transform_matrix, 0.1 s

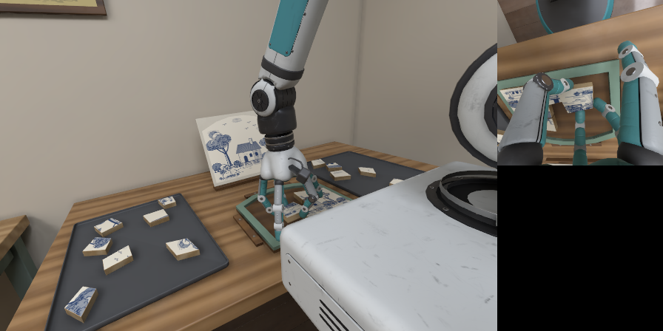R 377 51 61, -6 -9 -99, 91 40 -9, 46, tips 0 -31 146, 89 -29 145, 18 24 146, -19 26 146, -89 -29 145. Base. Camera -8 317 341, 86 -38 -34, -43 -90 -9
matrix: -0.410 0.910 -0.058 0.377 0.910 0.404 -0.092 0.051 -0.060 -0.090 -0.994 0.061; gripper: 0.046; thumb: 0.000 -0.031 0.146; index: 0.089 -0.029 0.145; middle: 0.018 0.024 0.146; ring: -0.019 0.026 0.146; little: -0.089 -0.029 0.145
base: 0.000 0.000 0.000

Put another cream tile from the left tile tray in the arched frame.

matrix: -0.453 0.889 -0.061 0.378 0.889 0.446 -0.108 0.036 -0.069 -0.103 -0.992 0.051; gripper: 0.031; thumb: 0.000 -0.027 0.144; index: 0.090 -0.029 0.145; middle: 0.015 0.021 0.145; ring: -0.015 0.020 0.144; little: -0.090 -0.029 0.145
